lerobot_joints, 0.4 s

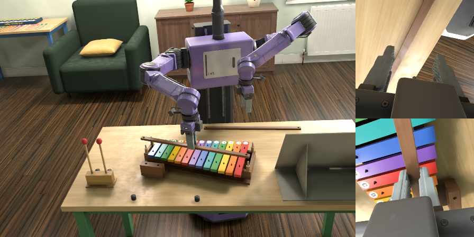R joints 99 34 80 63 -46 -108 3, 633 -248 133, -1 0 -100, 86 -51 -1, 17. L joints 132 26 57 127 -44 -72 14, 349 63 122, 0 1 -100, -100 -2 0, 60. Torso joints 657. Base. Camera 1826 -391 913, -88 7 -48, 12 99 -8
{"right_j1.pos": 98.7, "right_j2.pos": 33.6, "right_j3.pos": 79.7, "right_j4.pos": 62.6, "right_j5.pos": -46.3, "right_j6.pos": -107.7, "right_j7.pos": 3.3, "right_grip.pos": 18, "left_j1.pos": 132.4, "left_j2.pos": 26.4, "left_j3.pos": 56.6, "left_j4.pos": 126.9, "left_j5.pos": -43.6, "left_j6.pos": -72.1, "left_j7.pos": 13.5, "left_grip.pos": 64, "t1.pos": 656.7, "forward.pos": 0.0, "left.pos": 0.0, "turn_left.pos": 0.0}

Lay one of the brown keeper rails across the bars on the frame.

{"right_j1.pos": 97.6, "right_j2.pos": 32.9, "right_j3.pos": 79.6, "right_j4.pos": 62.0, "right_j5.pos": -47.6, "right_j6.pos": -105.9, "right_j7.pos": 1.7, "right_grip.pos": 11, "left_j1.pos": 128.6, "left_j2.pos": 23.6, "left_j3.pos": 60.9, "left_j4.pos": 123.9, "left_j5.pos": -43.8, "left_j6.pos": -74.3, "left_j7.pos": 0.6, "left_grip.pos": 64, "t1.pos": 656.8, "forward.pos": 0.0, "left.pos": 0.0, "turn_left.pos": 0.0}
